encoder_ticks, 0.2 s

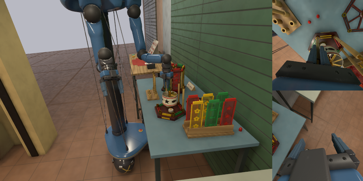R joints 31 -6 129 0 -92 -24, 424 -426 1097, 44 -27 -85, -18 -96 22, 94. L joints -18 7 91 0 -98 -74, 461 89 940, 0 -1 -100, 100 -3 0, 13. Torso joints 845. Base. Camera 1017 -905 1447, -60 68 -42, 77 63 -9
2406,1984,3515,2047,1003,1772,94,1840,2128,3087,2052,931,1211,13,845,0,0,2048

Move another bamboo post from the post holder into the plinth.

2406,1984,3515,2047,1003,1772,94,1840,2127,3077,2052,943,1211,0,845,0,0,2048
